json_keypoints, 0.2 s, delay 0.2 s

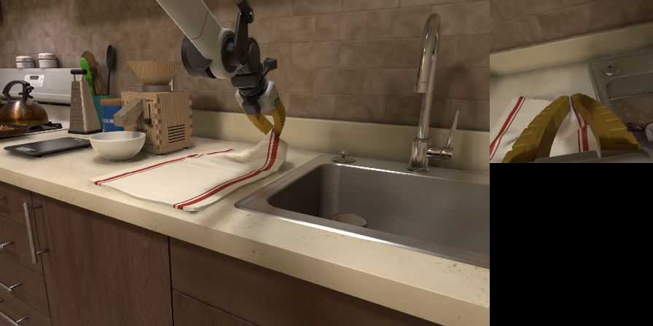R 616 690 1001, 49 52 -70, 73 -69 0, 4. Camera 330 -176 1152, 22 94 -25, 97 -23 0
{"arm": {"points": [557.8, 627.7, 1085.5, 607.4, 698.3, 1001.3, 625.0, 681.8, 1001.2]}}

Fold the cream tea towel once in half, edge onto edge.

{"arm": {"points": [507.7, 579.3, 1119.5, 555.8, 649.5, 1033.9, 574.2, 632.1, 1033.8]}}
